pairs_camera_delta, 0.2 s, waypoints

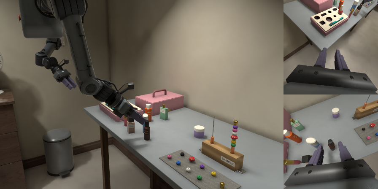R -8 103 959, 71 57 41, 33 24 -91, 49. L -437 -52 1392, 69 72 -8, -35 25 -90, 29. Base. Camera 453, -1 -97 -26

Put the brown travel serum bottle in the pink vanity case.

R: position x=+16 y=+26 z=+13 rotation rx=-0.1 ry=+0.0 rz=+0.1 | L: position x=+0 y=+0 z=+0 | base forward=+0 left=+0 turn_left=+0.0
